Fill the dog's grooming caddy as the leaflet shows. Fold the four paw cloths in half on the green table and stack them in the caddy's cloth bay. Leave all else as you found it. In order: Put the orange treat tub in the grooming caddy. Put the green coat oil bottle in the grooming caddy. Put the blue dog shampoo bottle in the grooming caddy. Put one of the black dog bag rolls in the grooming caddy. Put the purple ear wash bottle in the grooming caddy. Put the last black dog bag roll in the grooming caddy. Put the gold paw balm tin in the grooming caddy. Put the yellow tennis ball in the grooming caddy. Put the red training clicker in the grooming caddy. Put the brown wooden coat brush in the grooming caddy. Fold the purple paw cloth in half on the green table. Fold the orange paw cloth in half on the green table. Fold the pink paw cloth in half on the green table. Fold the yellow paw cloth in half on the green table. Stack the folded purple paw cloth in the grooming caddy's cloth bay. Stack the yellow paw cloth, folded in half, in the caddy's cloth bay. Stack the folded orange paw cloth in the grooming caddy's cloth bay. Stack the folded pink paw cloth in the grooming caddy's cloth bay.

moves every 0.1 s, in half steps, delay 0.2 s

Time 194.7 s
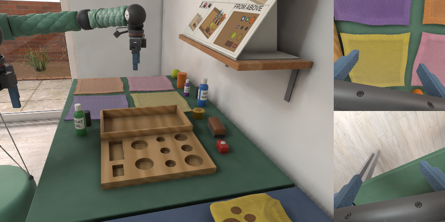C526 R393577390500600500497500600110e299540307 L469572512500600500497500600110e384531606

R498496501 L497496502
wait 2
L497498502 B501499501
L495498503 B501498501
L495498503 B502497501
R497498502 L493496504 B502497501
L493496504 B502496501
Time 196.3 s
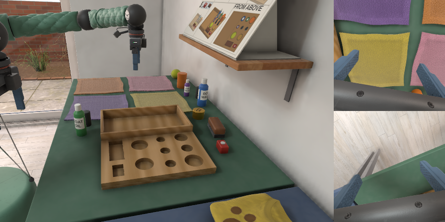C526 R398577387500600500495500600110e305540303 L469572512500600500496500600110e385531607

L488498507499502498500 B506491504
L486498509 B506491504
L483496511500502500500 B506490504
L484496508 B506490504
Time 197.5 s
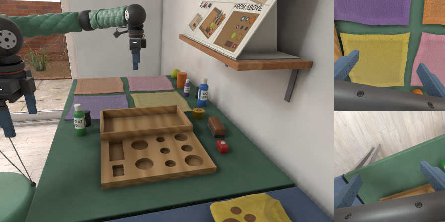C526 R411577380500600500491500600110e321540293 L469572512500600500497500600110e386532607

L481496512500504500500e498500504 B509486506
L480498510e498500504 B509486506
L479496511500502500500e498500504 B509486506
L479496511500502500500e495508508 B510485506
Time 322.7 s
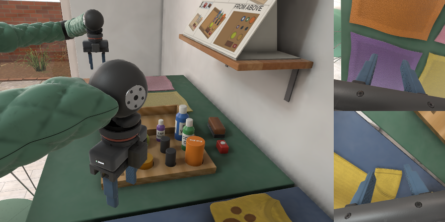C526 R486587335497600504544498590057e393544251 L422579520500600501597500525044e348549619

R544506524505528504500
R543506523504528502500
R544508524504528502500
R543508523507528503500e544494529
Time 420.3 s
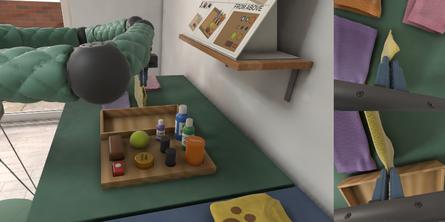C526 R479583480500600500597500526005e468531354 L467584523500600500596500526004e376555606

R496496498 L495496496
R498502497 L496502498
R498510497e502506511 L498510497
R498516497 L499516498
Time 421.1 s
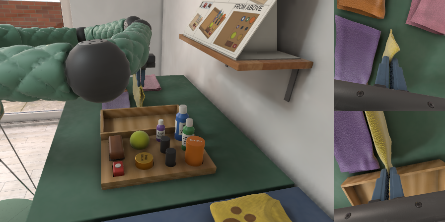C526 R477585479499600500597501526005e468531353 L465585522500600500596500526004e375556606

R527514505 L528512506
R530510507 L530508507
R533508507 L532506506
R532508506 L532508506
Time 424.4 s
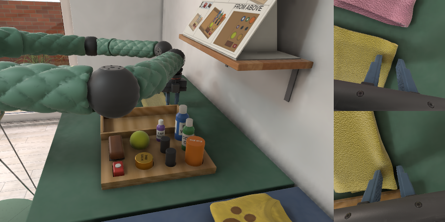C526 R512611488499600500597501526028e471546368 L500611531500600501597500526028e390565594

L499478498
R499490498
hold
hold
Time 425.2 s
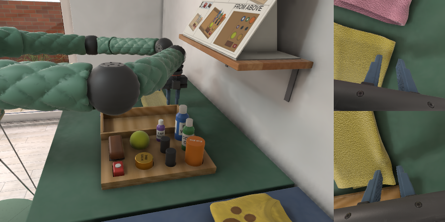C526 R511607488499600500597501526028e471544368 L500608531500600501596500526028e390564594

R436490481500502500500 L439492479498502501500
R424494477500504500508 L428494477498504501509
R417496474500504500500 L424496477500504500500
R415498474500504500504 L423496475500506500503
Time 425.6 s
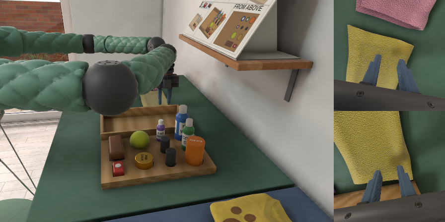C526 R498606485500600500597500524036e470542361 L487606528500600500597500525037e384564599

R417498474500504500500 L423498475
R417498474501504502504 L422498474499504503504
R417498474501504502500 L422498474499504503500e472506515
R420498475500504500500 L426500476498506501500e472502515
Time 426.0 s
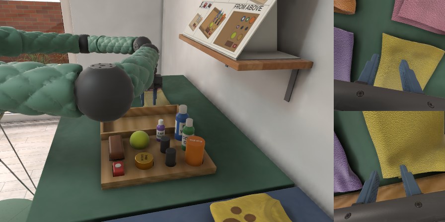C526 R481606480500600500598499522044e469542354 L471606523500600500598500522044e375565605

R426504476498504501500 L432506479
R435514480 L440512484
R455518486e500512500 L458516486501502502500
R470520490500500500503 L475518490501502502503
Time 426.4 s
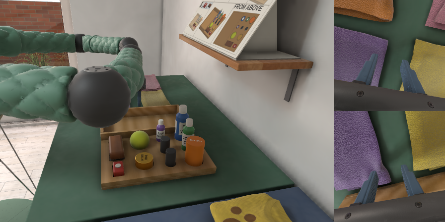C526 R465607476500600500598500519044e469543350 L457608519500600499598500519044e368566609

R484514494 L486514492
R490508495 L492508495
L495502496
hold
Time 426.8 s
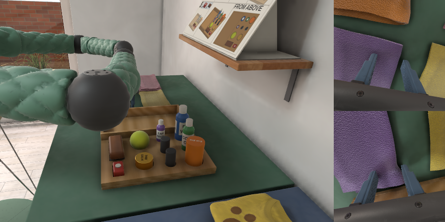C526 R461611475500600500598500519047e469543349 L453611518500600500598500518047e367567609

hold
R499498498
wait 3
L499498498
R499500498 L499500498
R499502498 L499502498
R499502498 L499502498
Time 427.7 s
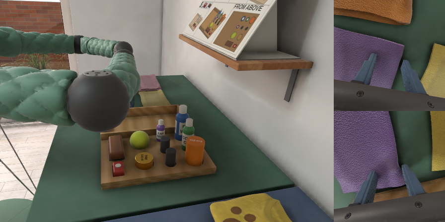C526 R461611475500600500598500519047e469544349 L453611518500600500598500519047e367567609

R499502498
R497502499500500500497 L499502498
R497502499500502500509 L499502498
R499502498 L499502498
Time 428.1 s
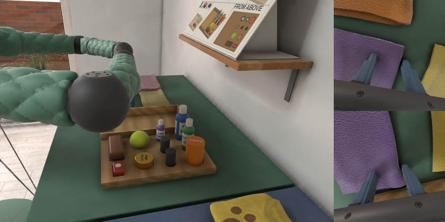C526 R461612475500600500598500519047e469544349 L453612518499600500598501519047e367568609

hold
L498500497
R499502498
L499502498
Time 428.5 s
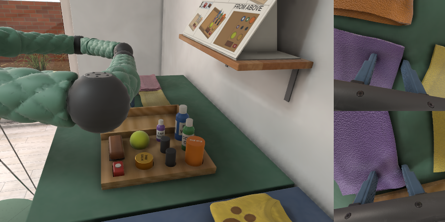C526 R461613475500600500598500518046e469545350 L453613518499600500598501519046e367568609

R499500498502500499495 L499502498500500500496
R502500499 L502500499
R504500500500500500490 L503500498501500497492
R506502498500500500496 L504500500501500497500
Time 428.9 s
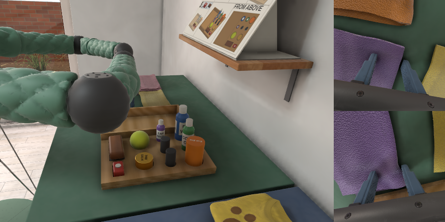C526 R461613475500600500598500518041e469545349 L453613518499600500598501519044e367568609

R506502498502500499497 L504500500500500500494
R504500500 L506500498
R506500498501500497490 L506500498501500497496
R506502498 L504500500501500497500
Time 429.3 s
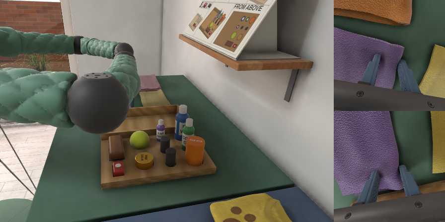C526 R462613475499600500598501519038e469545349 L453613519499600499598501519034e367568609

R506502498499500498497 L504500500501500497495
R506500498 L506500498
R506500498502500499495 L507500500502500499496
R506502498
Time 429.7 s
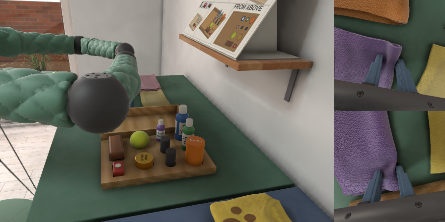C526 R463613475499600500598501519027e469545350 L455613519499600499598501519026e367568609

R506502498501500497496 L504500500500500500495
R506500498 L504500500
R507500500499500498495 L506502501501500497496
L507500500
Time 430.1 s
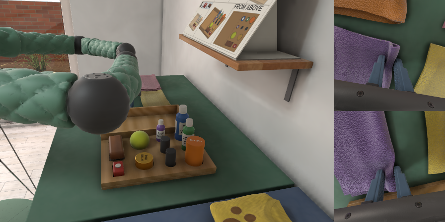C526 R464613475500600500598500519019e469545350 L456613519499600499598501519019e368568608

R506502498502500499494 L507500500501500497494
R506502498
R506500498501500497494 L506500501502500499496
R509500499
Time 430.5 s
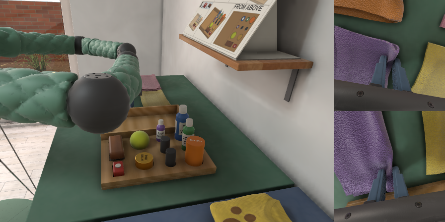C526 R464613476499600500598501519014e469545350 L456613519499600499598501519013e369568608

R508502497 L506502501501500497494
hold
hold
L503500501
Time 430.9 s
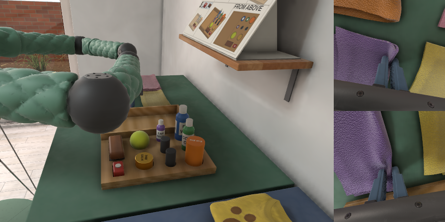C526 R465613476500600500598500519012e469545350 L457613519500600500598501518006e369568608

hold
hold
R502500496 L502502499
hold
L500500500500500500500
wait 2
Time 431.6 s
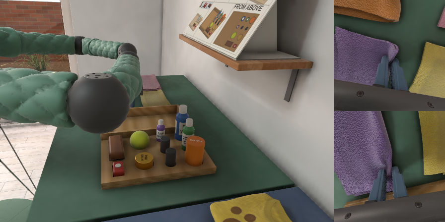C526 R465613476500600500598500519012e469545350 L457613519500600500598501519006e369568608

R502502496
hold
L502502499
R502500496
hold
L502500499
R502502496
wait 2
L500502500
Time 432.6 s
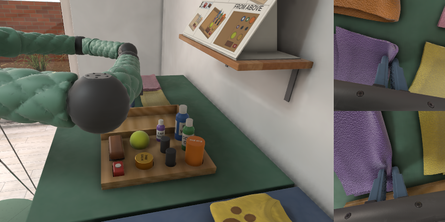C526 R465613476500600501598500519012e469545350 L457613519499600499598501518006e369568608

hold
L500500500
hold
hold
hold
hold
R502500496
hold
hold
R502502496
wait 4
L500502500
hold
hold
L500500500
hold
R502500496
hold
hold
R501502497
hold
hold
R502500496500500500500 L500502500
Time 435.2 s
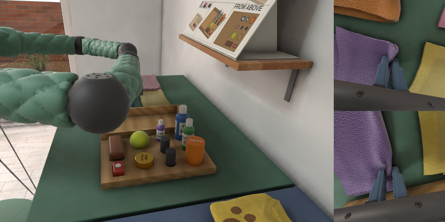C526 R465613476500600500598500519012e469545350 L457613519499600499598501519006e369569608

hold
R502502496
L500500500
hold
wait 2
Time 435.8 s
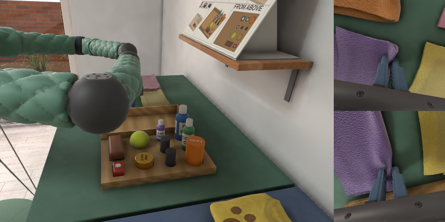C526 R465613476499600500598501519012e469546350 L457613519499600499598501519006e369569608

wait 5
R501496497 L500496500503500498500
R500490496500500496500 L499490498
R498480497500500496490 L496478498502500496500
R495466496499500498500 L493466497
R490452495 L491452496502500499490
R489442493 L488442496
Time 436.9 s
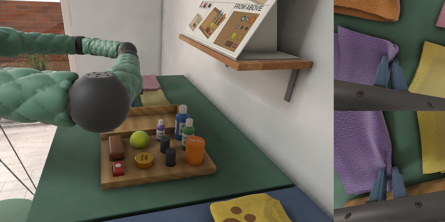C526 R465611476501600500598499518006e469543350 L457611519501600500598499519006e369567608

R489440493 L488438496500500500500
R490440495 L489440498
R488438496 L490440495
R490440495e498472504 L490440495e511474495
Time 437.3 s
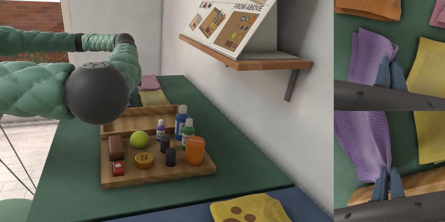C526 R464601475501600500598499518006e468539349 L456601519501600501598499519005e369564608

R490440495e498468504 L490438495
R490440495 L488438496
R490440495 L488442496
R491438494500498500500 L490438495e510456496
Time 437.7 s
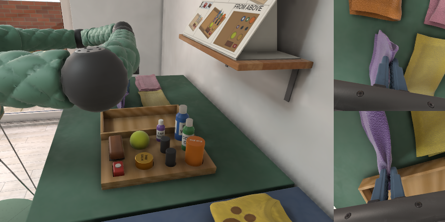C526 R461587475501600500598499518006e467530349 L453587518501600500598499519005e370557609

R499442487500492500500e498488504 L490440485500494500500e511442495
R509444480500486500500e495484489 L490442473500486500500e518452491
R522460472500480500500e494492480 L493458462500480500500
R532472468500476500500 L497474457500476500500
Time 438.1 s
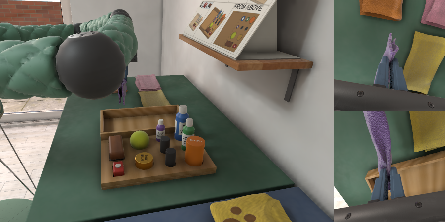C526 R461575473501600500598499522006e466525347 L451575516501600500598499522005e372546608

R538488466500472500500 L498488452500472500500
R540494465500470500500 L499494451500470500500e535480478
R538498466499470498500 L500496448500470500500e534460476
R539496468499470498500 L499494446500470500500e536468475
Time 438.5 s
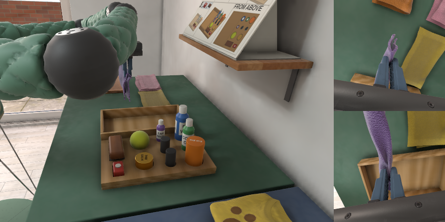C526 R468571467500600500592499539006e465525340 L451571507501600500592499539005e378543605

R539498468500470500500 L499496446500472500500
R538498471500470500500 L502498447500472500500
R538498471499470498500 L502498444500470500500
R538498471499470498500 L504498443500470500500
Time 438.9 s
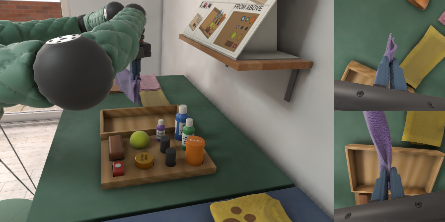C526 R476570460500600500582499558006e464527335 L451570497500600501582499557005e385538599

R535498473500470500500 L503496441500470500500
R534498476500470500500 L503496441500470500500
R536496475500470500500 L505498440500470500500e545490459
R534496476500470500500 L507498441500470500500e544492461
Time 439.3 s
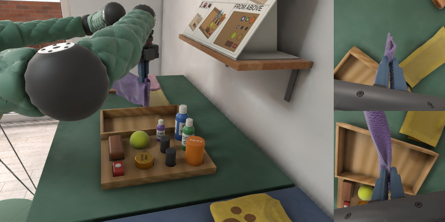C526 R484571455501600500567500574006e463529331 L452570485500600501567499574005e394536592

R533496477501470497500 L507496441500470500500
R531496478501470497500 L509496440500470500500
R529496479500470500500 L509496440500472500500
R528498480500470500500 L509498440500472500500
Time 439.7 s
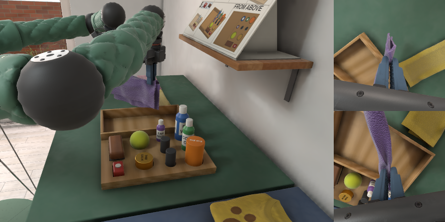C526 R491571450501600501550499587006e462531327 L454571472500600501550499587005e403533583

R528498480499470498500 L511498439499470498500
R526498481499470498500 L512498440499470498500
R524496482500470500500e500504500 L512496440500470500500e541496448
R523496483500470500500 L514496439500470500500e540492444
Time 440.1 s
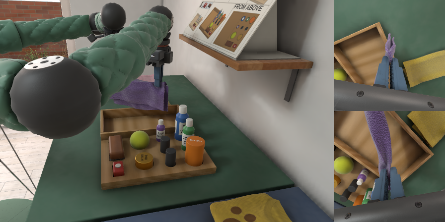C526 R497571446501600501533499595006e461532325 L456571460500600501533499594005e409532575

R523496483500472500500 L515496438500472500500e538494445
R523498483499470498500 L517496437499470498500
R521496484499470498500 L518498439499470498500
R520496483500470500500 L519498441499470498500
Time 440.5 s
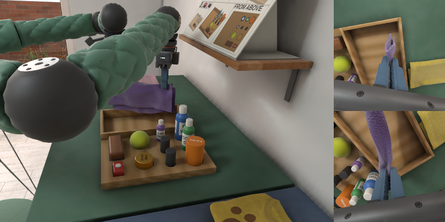C526 R503571441500600501510499600006e460532323 L460571446499600501509499600005e419529561

R518496484500470500500 L521496439500472500500
R515498483500470500500 L521496439500472500500
R512496485499474498500 L517498449500476500500
R510496489499480498500 L513496461499480498500e519502459
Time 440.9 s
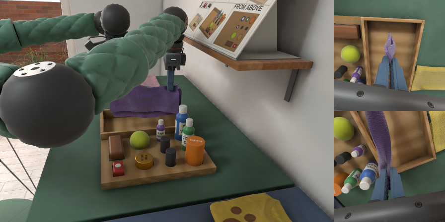C526 R508571437500600501488499599006e459533321 L464571432499600501488499599005e425528549

R504496495500486500500 L507496474499486498500e512498474
R502496499500492500500 L505496485499492498500
L501496494500496500500
R498496501
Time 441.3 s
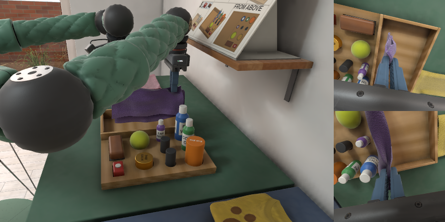C526 R510571435500600501475499597006e459534320 L467571425499600501476499597005e428526543

hold
L497498499
hold
hold
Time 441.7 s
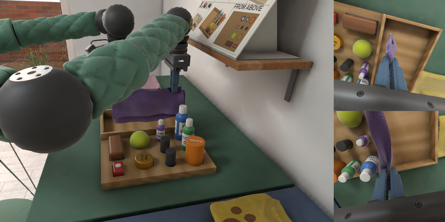C526 R510571435500600501475499597006e459534320 L468571424499600501475499597005e428526542

R498496504 L496496505
R496496505
hold
L496498500
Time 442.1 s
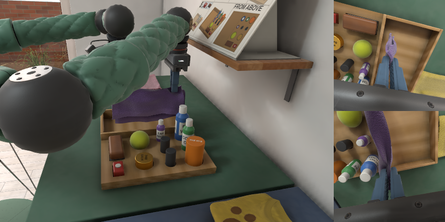C526 R510571435500600501475499597006e459534320 L468571424499600501475499597005e428526543

hold
hold
hold
hold
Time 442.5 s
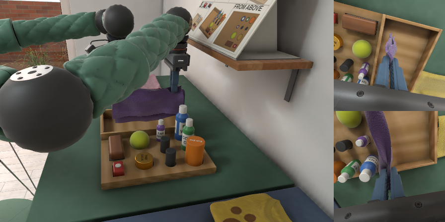C526 R510571435500600501475499597006e459534320 L467571424499600501475499597005e428526542

hold
hold
hold
hold
